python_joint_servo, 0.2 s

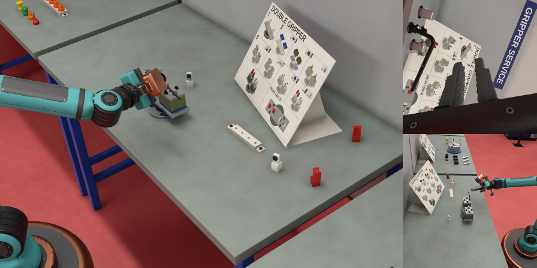R joints 28 -16 127 106 47 -58, 637 -126 195, 95 29 -6, -11 52 85, 15. Base. Camera -32 -1460 1119, 40 68 -62, 82 -56 -8
arm.servo_j([0.484, -0.276, 2.215, 1.849, 0.821, -1.014])
arm.gripper.move(0.015)
base.move(0.000, 0.000, 0.000)

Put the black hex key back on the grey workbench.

arm.servo_j([0.417, -0.298, 2.303, 2.202, 0.684, -0.868])
